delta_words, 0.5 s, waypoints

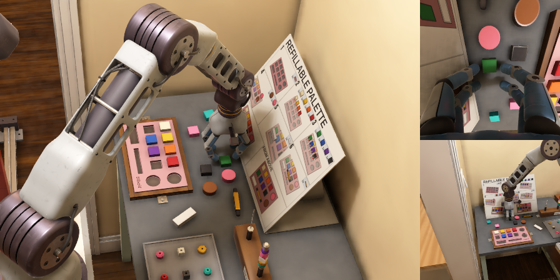R 126 1368 1206, 0 100 0, -98 0 -18, 36, tips 18 -26 147, 18 26 146, -18 26 146, -18 -26 147. Base. Camera 1401, 5 74 67, 100 -6 0

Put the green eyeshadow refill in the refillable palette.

R down 15 away 1 ccw 1t500500500i500500500m500500500r500500500 B500500500
